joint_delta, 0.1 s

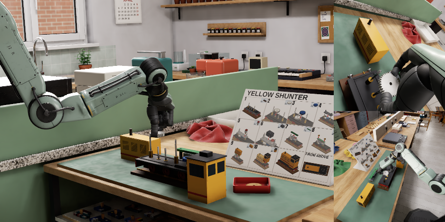R joints 37 17 96 33 -93 -56, 569 -218 147, 0 0 -100, 90 44 0, 24, tips 22 26 129, 23 86 130, 8 54 76, -13 52 67. Torso joints 787. Camera -829 -1331 532, 78 60 -17, 60 -80 -4

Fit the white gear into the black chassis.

R501492470497535477485t500507498i501493498m500500500r500499500
